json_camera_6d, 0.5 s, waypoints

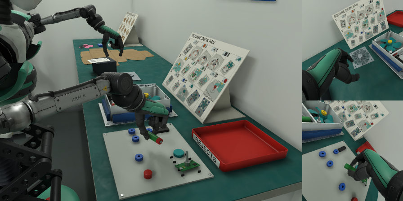R 0 96 686, 6 89 45, 76 -33 56, 5, tips 15 32 124, 16 59 125, 6 44 64, -10 41 57, -22 41 51. L -175 -221 1109, 4 99 14, -98 7 -20, 29, tips 15 -16 125, 15 -77 125, 6 -44 74, -10 -40 66, -21 -39 60. Base. Camera 433, 2 -91 -42
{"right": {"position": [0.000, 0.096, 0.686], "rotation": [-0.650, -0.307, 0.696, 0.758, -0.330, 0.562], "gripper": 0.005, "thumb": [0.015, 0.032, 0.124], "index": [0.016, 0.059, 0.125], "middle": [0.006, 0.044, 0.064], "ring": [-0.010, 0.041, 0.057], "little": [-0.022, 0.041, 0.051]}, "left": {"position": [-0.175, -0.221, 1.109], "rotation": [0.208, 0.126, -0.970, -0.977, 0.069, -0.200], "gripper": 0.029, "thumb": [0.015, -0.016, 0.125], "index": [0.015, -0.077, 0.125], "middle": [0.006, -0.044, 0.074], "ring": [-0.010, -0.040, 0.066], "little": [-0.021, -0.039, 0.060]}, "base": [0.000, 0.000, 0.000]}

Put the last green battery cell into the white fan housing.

{"right": {"position": [-0.067, 0.012, 0.788], "rotation": [-0.946, -0.087, 0.312, 0.301, -0.590, 0.749], "gripper": 0.000, "thumb": [0.016, 0.045, 0.120], "index": [0.018, 0.046, 0.121], "middle": [0.006, 0.045, 0.063], "ring": [-0.011, 0.042, 0.056], "little": [-0.021, 0.041, 0.051]}, "left": {"position": [-0.176, -0.221, 1.109], "rotation": [0.208, 0.125, -0.970, -0.977, 0.069, -0.200], "gripper": 0.030, "thumb": [0.015, -0.016, 0.125], "index": [0.015, -0.076, 0.125], "middle": [0.006, -0.044, 0.074], "ring": [-0.010, -0.040, 0.066], "little": [-0.021, -0.039, 0.060]}, "base": [0.000, 0.000, 0.000]}
